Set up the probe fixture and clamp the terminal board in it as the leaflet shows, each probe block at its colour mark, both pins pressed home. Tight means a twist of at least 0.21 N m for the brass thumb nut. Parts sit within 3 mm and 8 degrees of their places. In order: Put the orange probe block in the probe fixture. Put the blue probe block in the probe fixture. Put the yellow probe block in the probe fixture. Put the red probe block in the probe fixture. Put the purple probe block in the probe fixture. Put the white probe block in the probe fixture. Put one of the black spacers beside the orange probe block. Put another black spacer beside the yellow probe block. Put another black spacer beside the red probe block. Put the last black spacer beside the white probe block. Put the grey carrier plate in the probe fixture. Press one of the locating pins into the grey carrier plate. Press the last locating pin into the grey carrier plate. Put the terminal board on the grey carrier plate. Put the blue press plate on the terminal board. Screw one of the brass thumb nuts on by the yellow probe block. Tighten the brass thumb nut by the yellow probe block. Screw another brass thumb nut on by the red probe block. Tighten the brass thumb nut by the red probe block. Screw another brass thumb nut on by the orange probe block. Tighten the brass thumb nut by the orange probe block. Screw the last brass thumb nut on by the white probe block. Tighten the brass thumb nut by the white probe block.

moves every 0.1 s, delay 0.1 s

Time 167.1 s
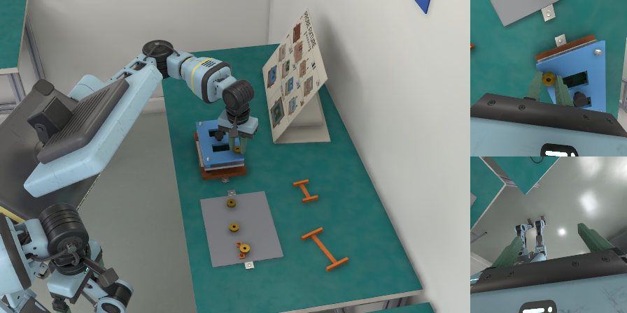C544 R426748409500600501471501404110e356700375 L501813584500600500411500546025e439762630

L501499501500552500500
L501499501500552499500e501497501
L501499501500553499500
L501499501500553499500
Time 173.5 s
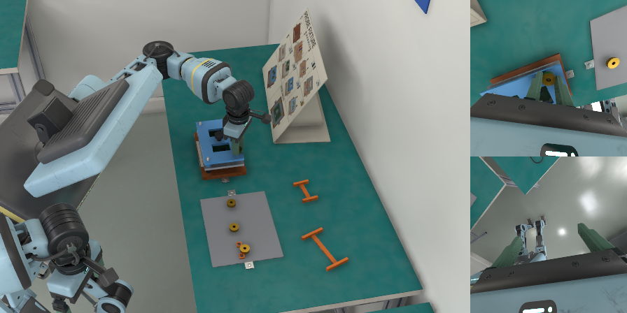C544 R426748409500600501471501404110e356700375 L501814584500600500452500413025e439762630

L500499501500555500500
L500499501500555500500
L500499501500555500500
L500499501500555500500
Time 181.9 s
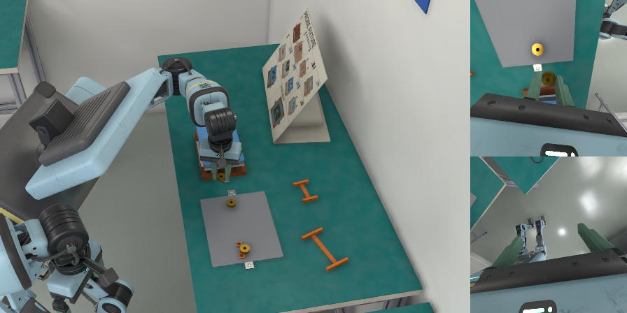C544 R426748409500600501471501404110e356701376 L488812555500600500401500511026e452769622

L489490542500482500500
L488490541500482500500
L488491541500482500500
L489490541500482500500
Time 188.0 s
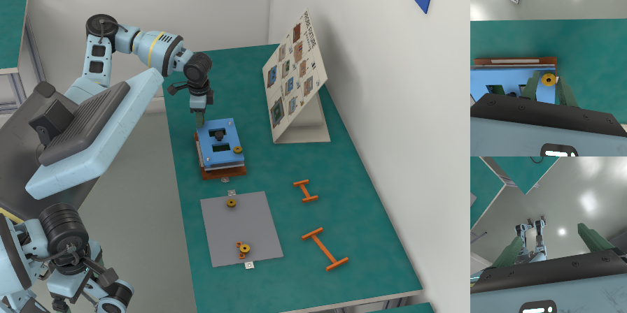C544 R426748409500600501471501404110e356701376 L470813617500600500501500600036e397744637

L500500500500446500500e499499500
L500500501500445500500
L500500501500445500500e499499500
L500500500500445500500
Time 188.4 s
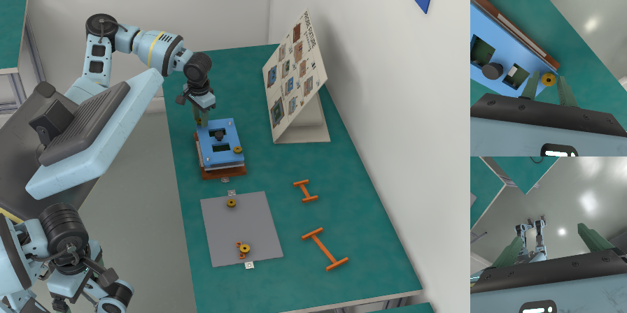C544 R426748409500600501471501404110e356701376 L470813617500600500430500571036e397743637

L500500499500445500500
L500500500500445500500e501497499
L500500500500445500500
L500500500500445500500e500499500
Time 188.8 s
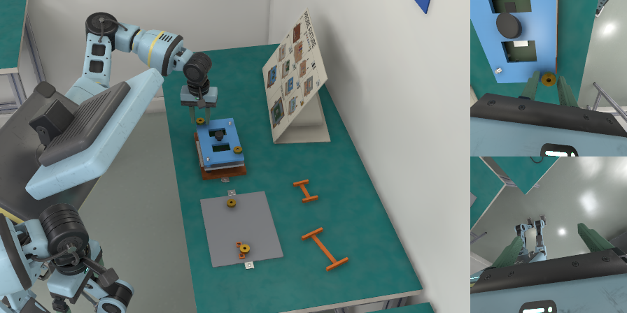C544 R426748409500600501471501404110e356701376 L470813617500600500400500497036e397742637

L499500500500445500500
L500500500500445500500
L500500500500445500500e501498499
L500500500500445500500
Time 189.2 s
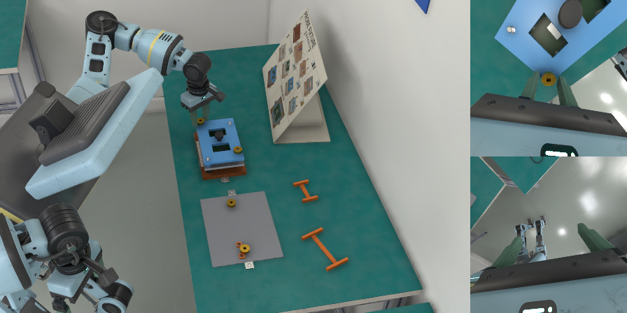C544 R426748409500600501471501404110e356701376 L470813617500600500434500425036e397740636

L500500500500445500500
L500500500500445500500e501498500
L500500500500445500500
L500500500500445500500
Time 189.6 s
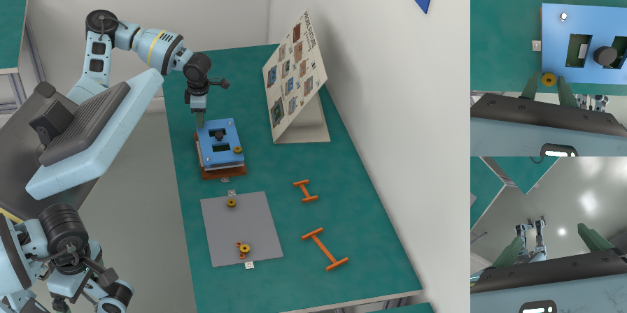C544 R426748409500600501471501404110e356701376 L470813617500600501511501401036e398739636

L500500500500445500500e501497499
L500500500500445500500
L500500500499445500500
L500500500500445500500e500498500
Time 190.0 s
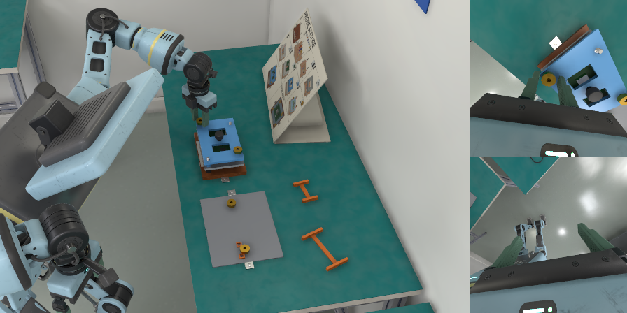C544 R426748409500600501471501404110e356702376 L470813617500600501580501440036e398738636

L500500500500445500500
L500500500500445500500
L500500500500444500500
L500500500500447500500e500497499
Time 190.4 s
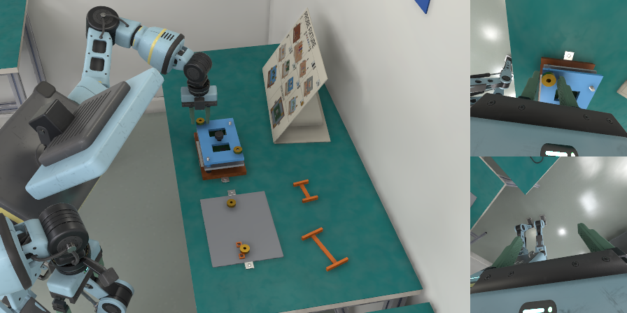C544 R426748409500600501471501404110e356701376 L470813617499600500598501518036e399736635

L500500500500460500500
L500499500500475500500
L500499500501488500500
hold
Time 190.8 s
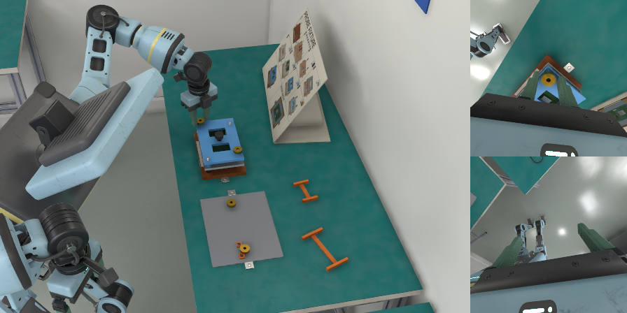C544 R426748409500600501471501404110e356701376 L470813617500600500576500565036e399735635

hold
L500500500500501500464
hold
hold
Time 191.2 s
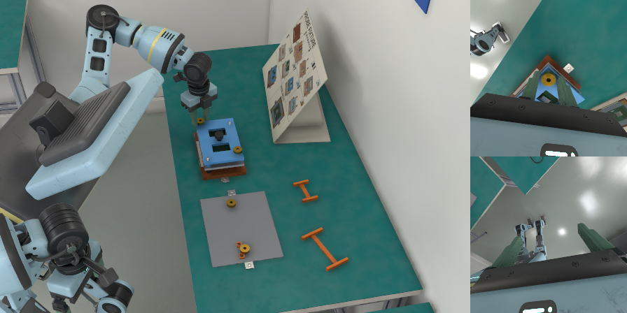C544 R426748409500600501471501404110e356701376 L470813617500600501575500566028e399734635

hold
L500500500500503500500
L500500500499521500500
L500500500499542500500e498505502
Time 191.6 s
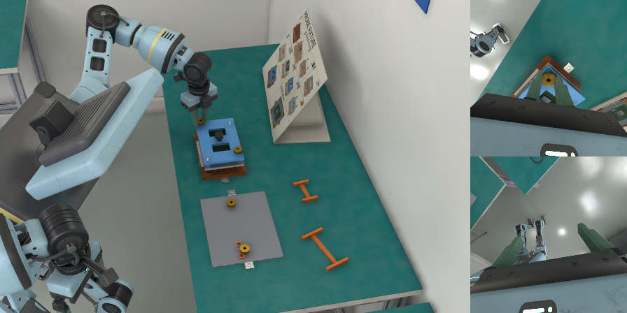C544 R426748409500600501471501404110e356701376 L470813617500600501579500561025e399734635

L500500500500551500500
L500500500500552500500
L500500500500553500500e498505501
L500500500500553500500
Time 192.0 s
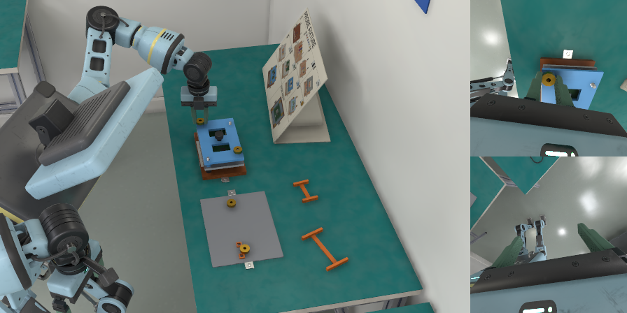C544 R426748409500600501471501404110e356701376 L470813617500600501600500491025e399736635

L500500500500553500500
L500500500500552500500e500504501
L500500500500552500500
L500500500500553500500e499505501
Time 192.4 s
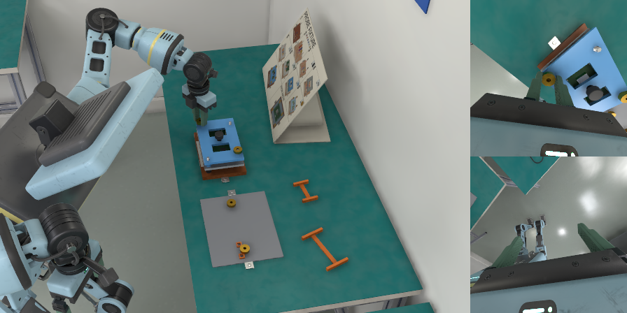C544 R426748409500600501471501404110e356701376 L470813617500600501564500423025e398738636

L500500500500553500500
L500500500500553500500
L500500500500553500500e499504501
L500500501500552501500
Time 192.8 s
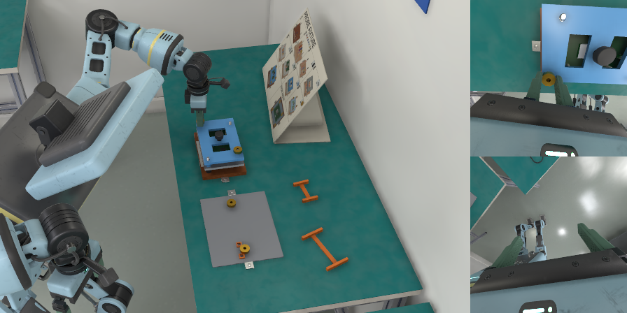C544 R426748409500600501471501404110e356701376 L470813617500600500490500400025e398739636

L500500501500552501500
L500500501500553500500e499504501
L500500501500553500500
L500500501500552500500
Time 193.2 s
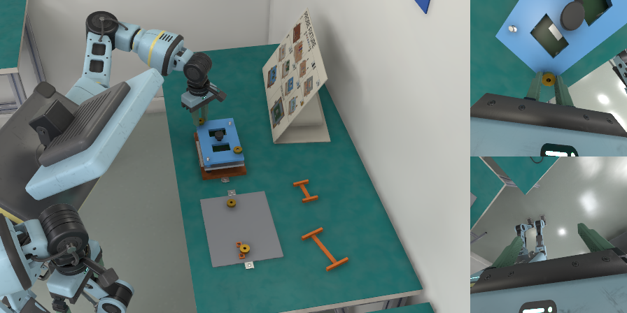C544 R426748409500600501471501404110e356701376 L470813617500600500423500437025e398741636

L500499501500552500500e499504501
L500499501500553500500
L500499501500553500500
L500499501500553500500e500502500
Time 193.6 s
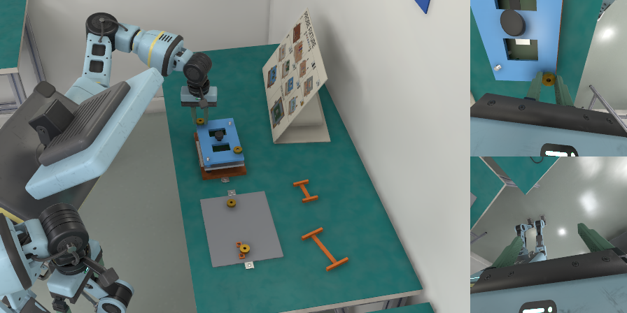C544 R426748409500600501471501404110e356701376 L470813617500600500401500510025e397742637

L500499501500552500500
L500499501500552500500e498505501
L500499501500553500500
L500499501500553500500
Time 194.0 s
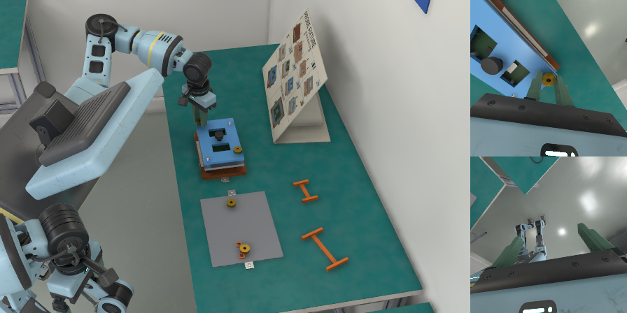C544 R426748409500600501471501404110e356701376 L470813617500600500437500577025e397743637

L500499501500553500500
L501499501500549500500e500504501
L501499501500531500500
hold
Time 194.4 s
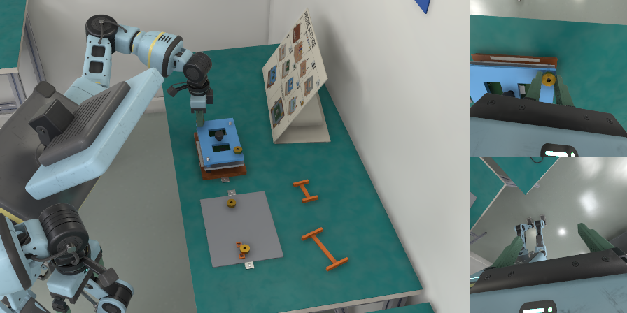C544 R426748409500600501471501404110e356701376 L470813617500600500504500600025e397744637

hold
hold
L500499501500500500511
hold
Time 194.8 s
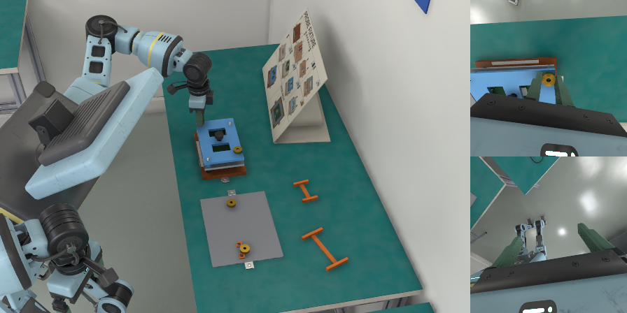C544 R426748409500600501471501404110e356701376 L470813617500600500509500600026e397745637

hold
hold
L500500499500487500500
L500500499500465500500
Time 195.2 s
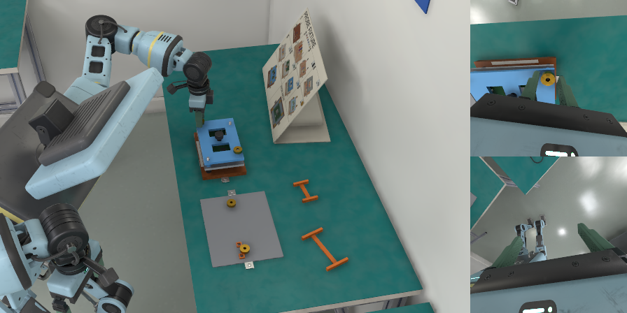C544 R426748409500600501471501404110e356701376 L470813617500600500507500600036e397745637

L500500500500450500500e499500500
L500500500500446500500
L500500500500445500500
L500500500500445500500
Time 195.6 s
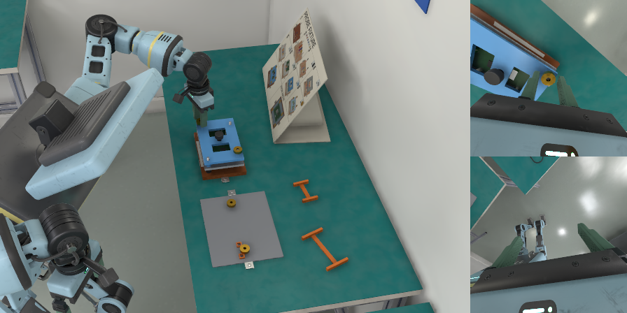C544 R426748409500600501471501404110e356701376 L470813617500600500439500579036e397744637

L500500500500445500500e500500500
L500500500500445500500
L500500500500445500500
L500500500500445500500
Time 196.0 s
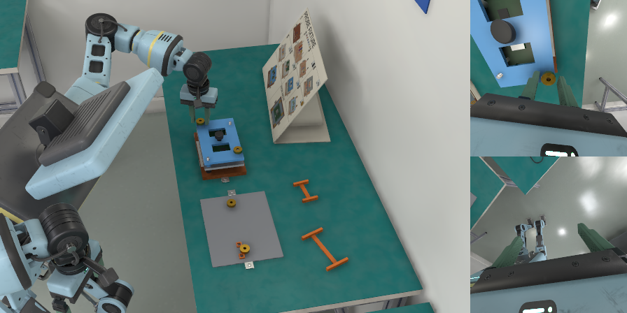C544 R426748409500600501471501404110e356701376 L470813617500600500400500509036e397743637

L500500500500445500500e502498499
L500500500500445500500
L500500500500445500500e500499500
L500500500500445500500
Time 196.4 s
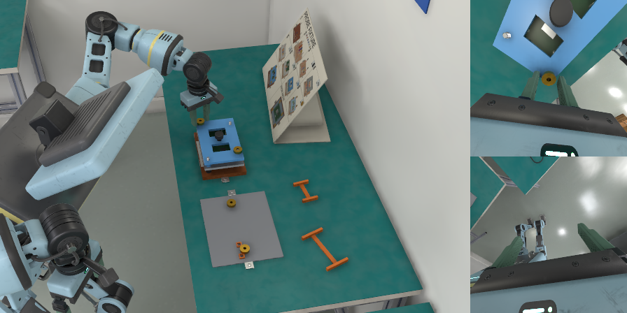C544 R426748409500600501471501404110e356701376 L470813617500600500426500433036e397741636

L500500500500445500500
L500500500500445500500e501497499
L500500500500445500500
L500500500500445500500
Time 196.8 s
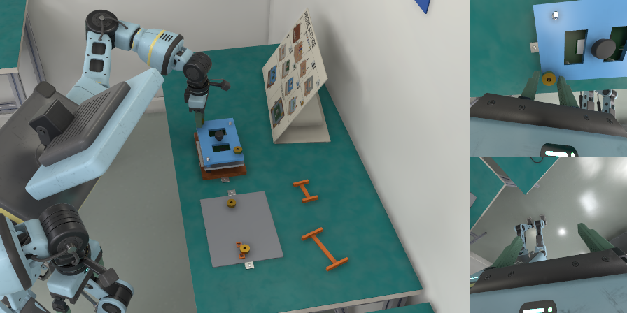C544 R426748409500600501471501404110e356701376 L470813617500600501499501400036e398740636

L500500500500445500500e500498500
L500500500500445500500
L500500500500445500500
L500500500500445500500e500496499
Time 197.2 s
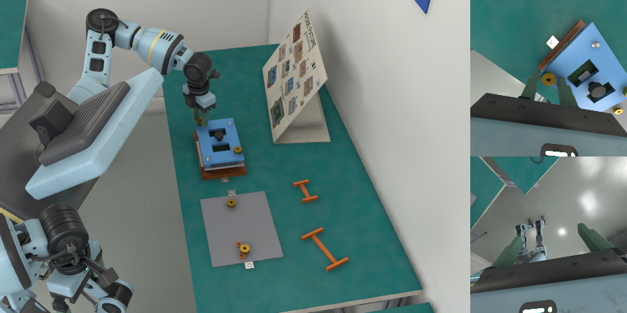C544 R426748409500600501471501404110e356701376 L470813617500600501573501431036e398738636

L500500500500445499500
L500500500500445500500
L500500500500445500500e502497499
L500500500500445500500
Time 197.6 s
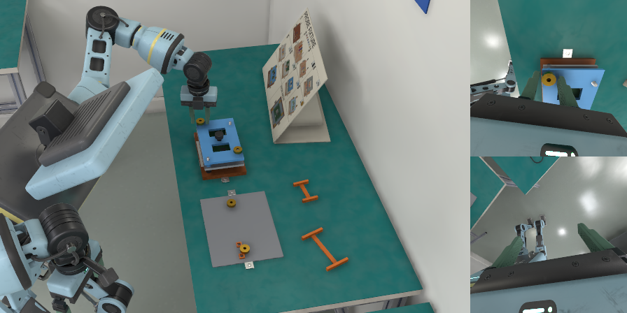C544 R426748409500600501471501404110e356701376 L470813617499600500600501507036e399736635

L500500500500453500500
L500501500500467500500e500499500
L500501500500482500500
L500501500500493500500
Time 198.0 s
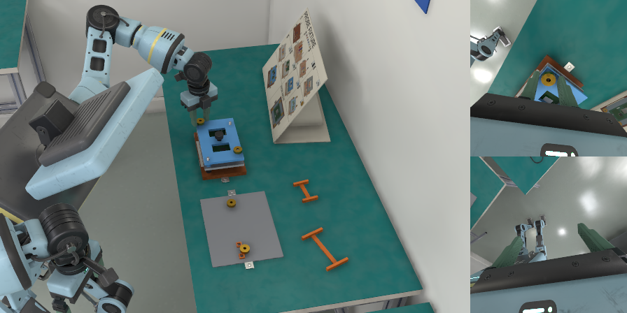C544 R426748409500600501471501404110e356701376 L470813617500600500578500562036e399735635

hold
L500500500
L500500500500500500464
hold
L500500500
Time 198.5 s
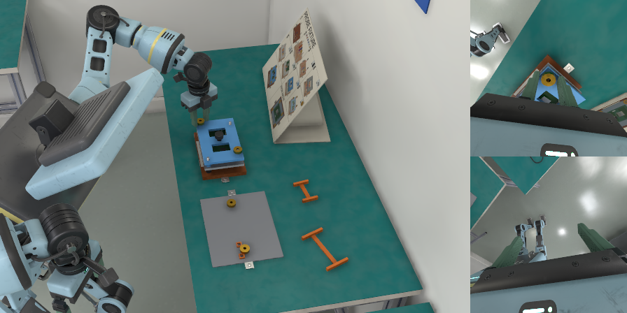C544 R426748409500600501471501404110e356701376 L470813617500600500576500565029e399735635

hold
L500500500500512500500
L500500500500533500500
L500500500500547499500
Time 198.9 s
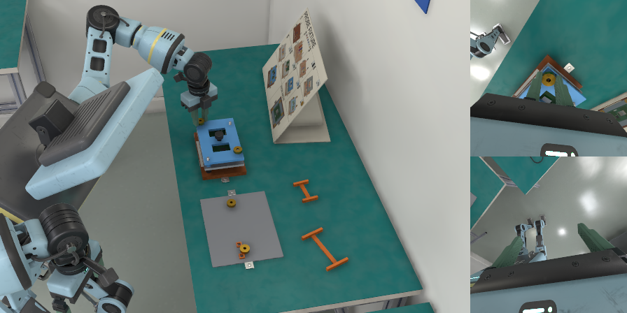C544 R426748409500600501471501404110e356701376 L470813617499600500580500560025e399735635

L500500500500552499500e499506501
L500500500500553500500
L500500500500553500500
L500500500500552500500e499504501
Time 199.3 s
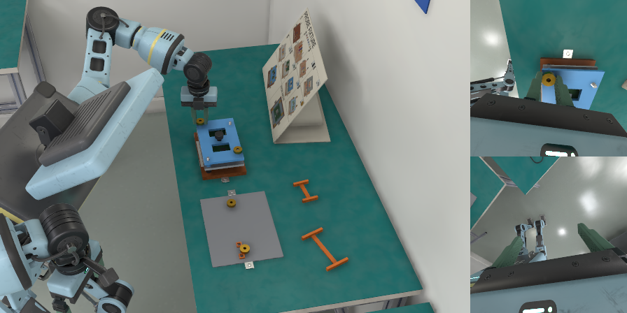C544 R426748409500600501471501404110e356701376 L470814617500600500599500489025e399737635

L500500500500552500500
L500500500500553500500
L500500500500553500500e499504501
L500499500500552500500
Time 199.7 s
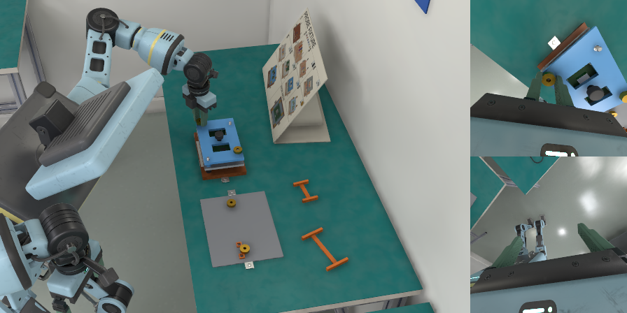C544 R426748409500600501471501404110e356701376 L470814617500600500563500422025e398738636

L500499500500552500500e499504501
L500499500500553500500
L500499500500553500500e499504501
L500499501500552500500
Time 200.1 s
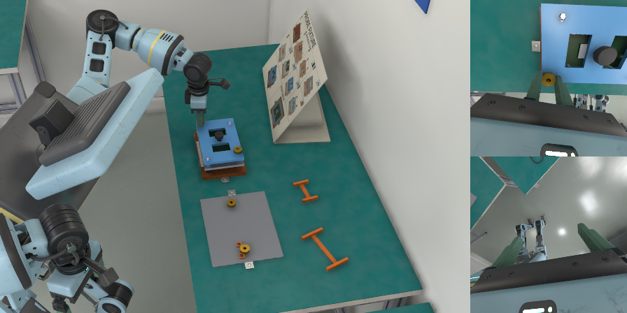C544 R426748409500600501471501404110e356701376 L470814617500600500489500401025e398739636

L500499501500552500500e499505501
L500499501500552500500
L500499501500553500500
L500499501500553500500e498504501
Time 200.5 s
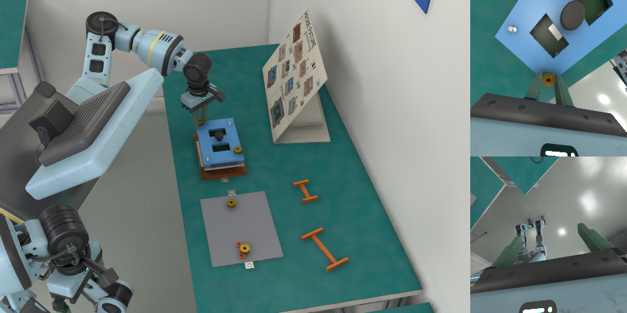C544 R426748409500600501471501404110e356701376 L470814617500600500423500437025e397741636

L500499501500552500500
L500499501500552500500
L500499501500553500500
L500499501500553500500e501504500
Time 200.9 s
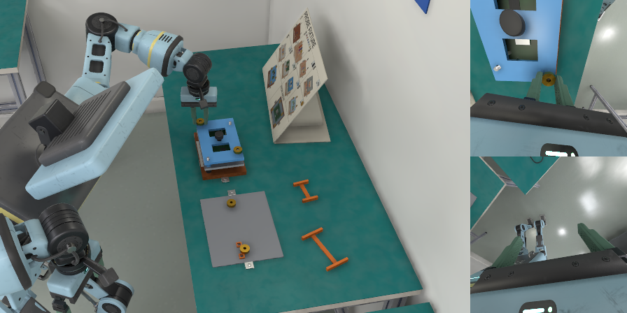C544 R426748409500600501471501404110e356701376 L470814617500600500401500510025e397742637

L500499501500552500500
L500499501500552500500
L500499501500553500500e499504501
L500499501500553500500
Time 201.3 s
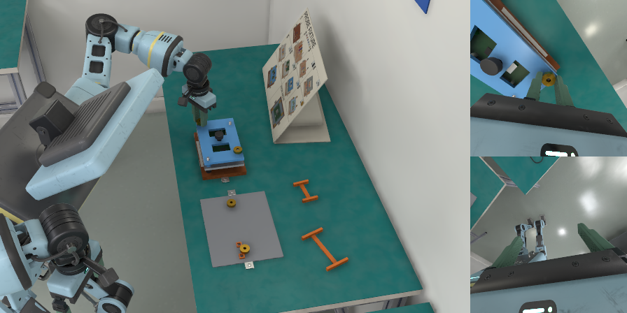C544 R426748409500600501471501404110e356701376 L470814617500600500437500578025e397743637

L500499501500552500500
L500499501500540500500
L500499501500520500500
hold
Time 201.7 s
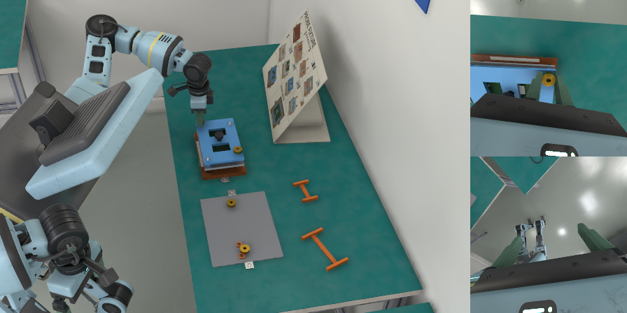C544 R426748409500600501471501404110e356701376 L470814617500600500504500600025e397744637

hold
L500499500500500500511
hold
hold
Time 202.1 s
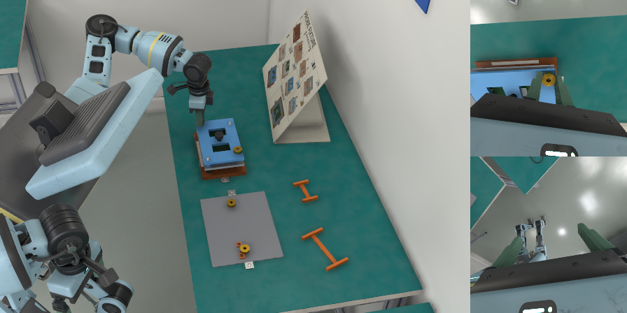C544 R426748409500600501471501404110e356701376 L470814617500600500509500600028e397744637

L500500500
L500500500500496500500
L500500500500477500500e500502500
L500500500500456500500
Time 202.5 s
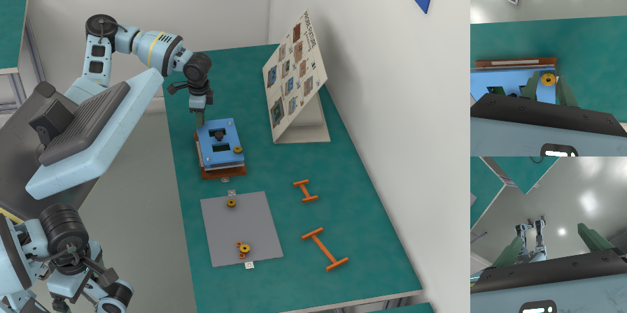C544 R426748409500600501471501404110e356701376 L470813617500600500507500600036e397744637

L500500500500446500500
L500500500500445500500e500498500
L500500500500445500500
L501500500500445500500
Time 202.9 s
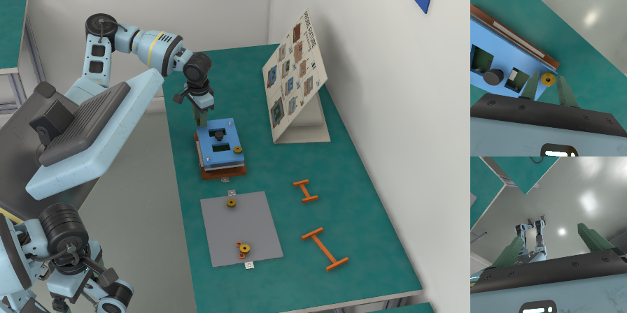C544 R426748409500600501471501404110e356701376 L470813617500600500439500579036e397743637

L500500500500445500500e502499499
L500500500500445500500
L500500500500445500500
L500500500500445500500e501498500
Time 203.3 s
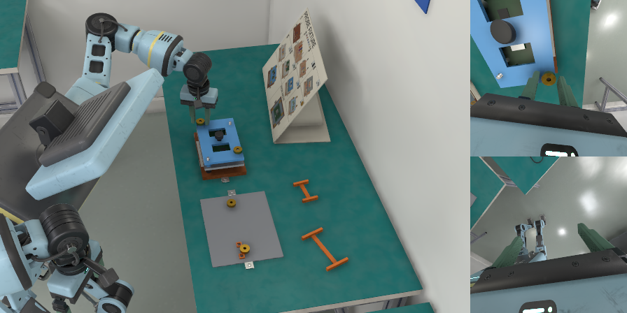C544 R426748409500600501471501404110e356702376 L470813617500600500400500509036e397742637

L500500500500445500500
L500500500500445500500
L500500500500445500500e501498499
L500500500500445500500
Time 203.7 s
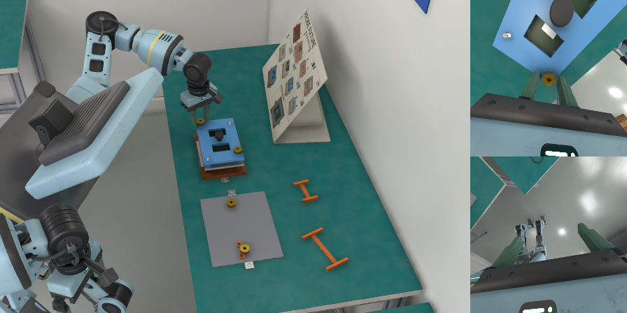C544 R426748409500600501471501404110e356701376 L470814617500600500426500433036e398741636

L500500500500445500500
L500500500500445500500e500498500
L500500500500445500500
L500500500499445500500
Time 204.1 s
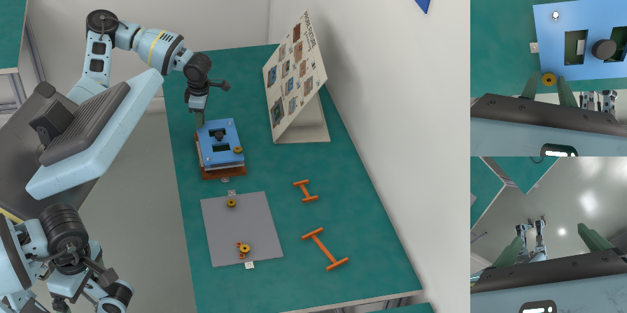C544 R426748409500600501471501404110e356701376 L470813617500600501499501400036e398740636

L499500500500445500500e500497499
L500500500500445500500
L500500500500445500500
L500500500500445500500e499497500
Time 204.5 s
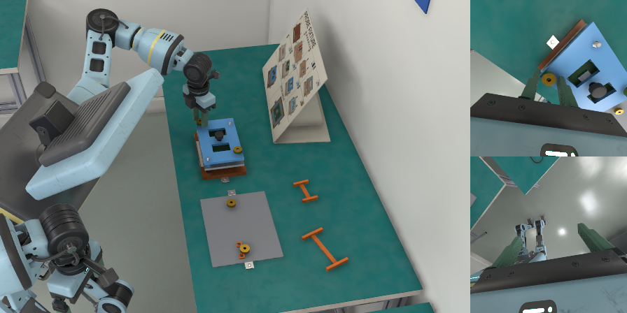C544 R426748409500600501471501404110e356702376 L470814617500600500572500431036e398738636

L500500500500445500500
L500500500500445500500
L500500500500445500500e500496499
L500500500500447500500
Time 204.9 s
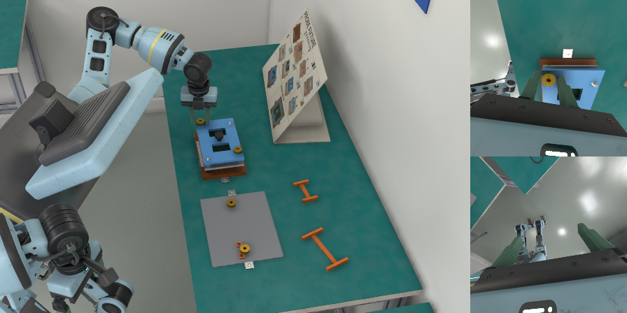C544 R426748409500600501471501404110e356701376 L470814617499600500600500506036e399736635

L500500500500460500500
L500501500500475500500
L500501500500488500500
hold
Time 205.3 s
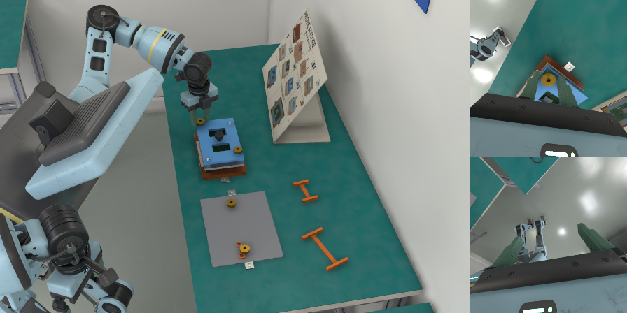C544 R426748409500600501471501404110e356701376 L470814617500600500579500562036e399735635

hold
L500500500500500500464
hold
hold
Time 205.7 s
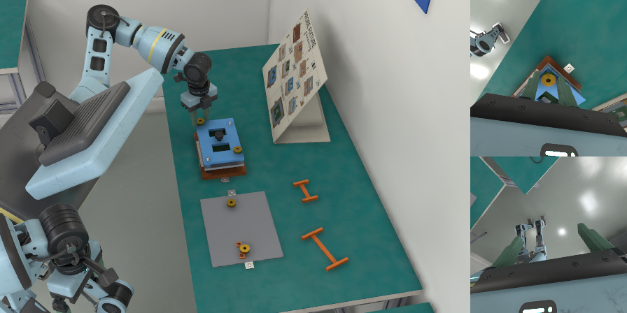C544 R426748409500600501471501404110e356701376 L470814617500600500576500565028e399734635

hold
L500500500500504500500
L500500500500523499500e498505501
L500500500500544499500
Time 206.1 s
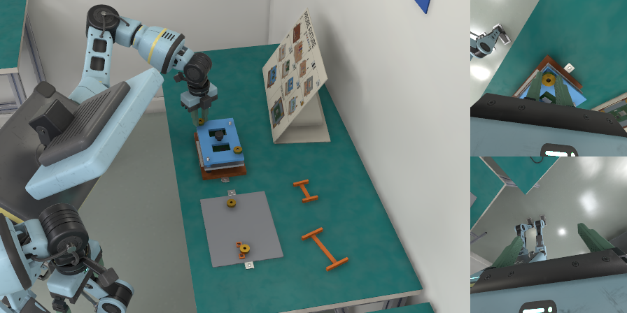C544 R426748409500600501471501404110e356701376 L470814617500600500580500560025e399734635

L500500500500553500500
L500500500500555500500e500504501
L500500500500555500500
L500500500500555500500e500504501
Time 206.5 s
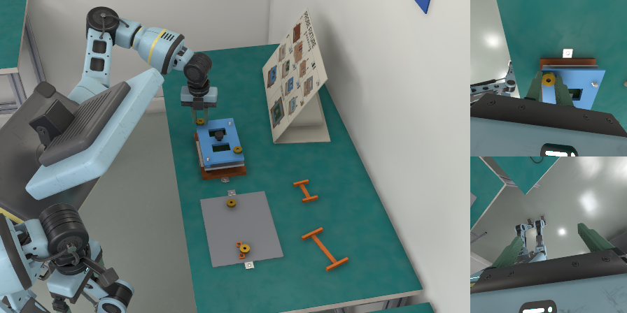C544 R426748409500600501471501404110e356701376 L470814617500600500599500485025e399737635

L500500500500555500500
L500500500500555500500e497505502
L500500500500555500500
L500500500500555500500
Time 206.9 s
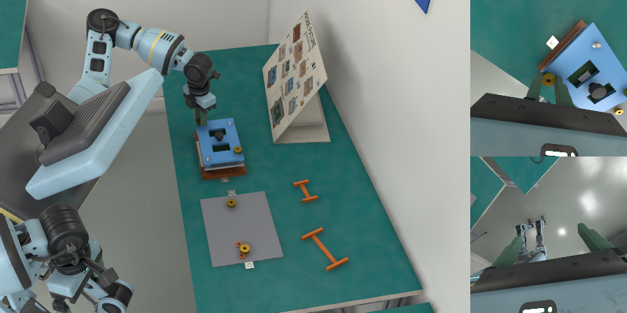C544 R426748409500600501471501404110e356701376 L470814617500600500557500418025e398738636

L499499500500555500500e498504501
L499499500500555500500
L499499500500555500500
L499499500500555500500e497504501
